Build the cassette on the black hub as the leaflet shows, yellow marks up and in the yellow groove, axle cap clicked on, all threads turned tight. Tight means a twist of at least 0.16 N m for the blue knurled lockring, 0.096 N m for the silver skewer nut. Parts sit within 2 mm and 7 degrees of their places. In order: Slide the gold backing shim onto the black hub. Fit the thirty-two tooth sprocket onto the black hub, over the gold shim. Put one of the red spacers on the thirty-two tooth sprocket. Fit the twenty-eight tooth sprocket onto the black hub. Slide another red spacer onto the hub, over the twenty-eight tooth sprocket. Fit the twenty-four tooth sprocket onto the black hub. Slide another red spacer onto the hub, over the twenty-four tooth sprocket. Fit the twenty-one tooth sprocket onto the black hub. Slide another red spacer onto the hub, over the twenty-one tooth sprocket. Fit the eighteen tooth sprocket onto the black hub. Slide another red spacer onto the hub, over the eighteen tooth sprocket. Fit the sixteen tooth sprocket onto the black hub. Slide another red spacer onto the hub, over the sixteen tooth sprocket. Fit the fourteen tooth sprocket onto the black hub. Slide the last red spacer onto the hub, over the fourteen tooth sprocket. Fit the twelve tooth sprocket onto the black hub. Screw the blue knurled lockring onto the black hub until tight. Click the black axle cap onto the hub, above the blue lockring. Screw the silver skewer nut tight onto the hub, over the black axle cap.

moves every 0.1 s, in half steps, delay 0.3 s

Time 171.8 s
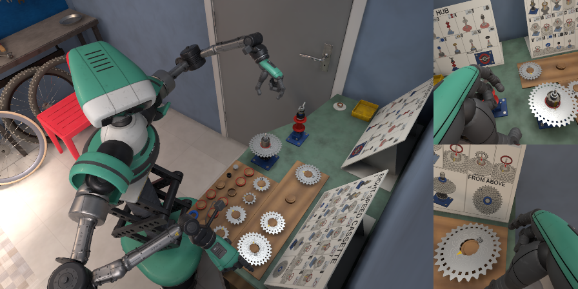C548 R494736340533592522560497420065t515492624i515601625m507543574r490540566l478539560e387690309 L534689479481591463412501547041t515492617i515415618m506456574r491460566l479461560e455680548

R517494509489464504500r500500501
R520498512487464504500r500500501l500500501
R522498512487464504500
R522500512489464504500
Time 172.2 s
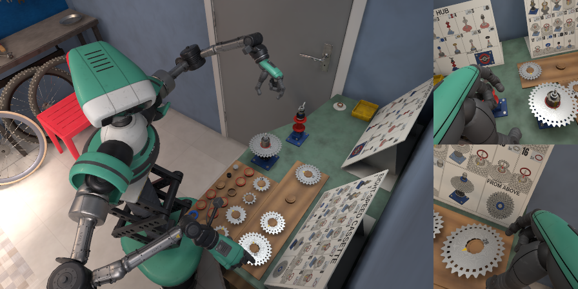C548 R495734341526594521574494433050t515502625i515590627m507544573r490540565l479539559e387690309 L534688479481591463412501547041t515492617i515415618m506456574r491460566l479461560e455680548

R522498512489466504500
R522498514487466504500
R522498514488464502500
R520500514489464504500
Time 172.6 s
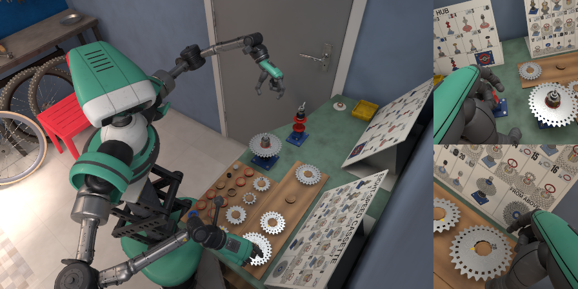C548 R500734343517597519590493458057t515497624i515596625m506543574r490540566l478539560e391692309 L534689479481591463412501547041t515492617i515415618m506456574r491460566l479461560e455680548

R520500514489466504500e528502503
R522498514487466504500
R522498514487464504500
R522498514487464504500
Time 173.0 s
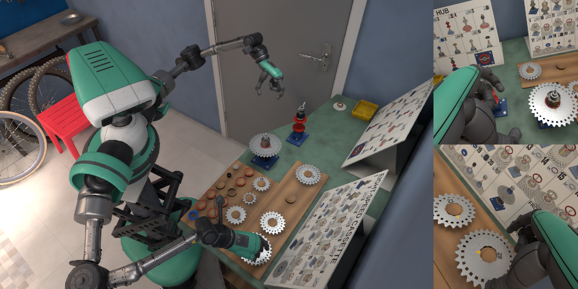C548 R504734345510598515598493480057t515497624i515596625m506543574r490540566l478539560e397694310 L534689479481591463412501547041t515492617i515415618m506456574r491460566l479461560e455680548

R520500512489466504500
R518498511489466504500
R516500511489468502500
R513502508491476503500
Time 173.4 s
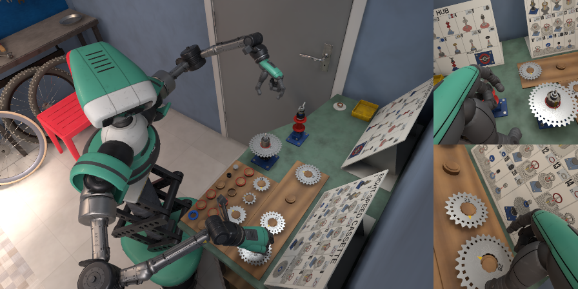C548 R509734348503600507600496509057t515497624i515596625m506543574r490540566l478539560e404695311 L534688479481591463412501547041t515492617i515415618m506456574r491460566l479461560e455680548

R507504505494484501500
hold
R500502500500498500500
hold
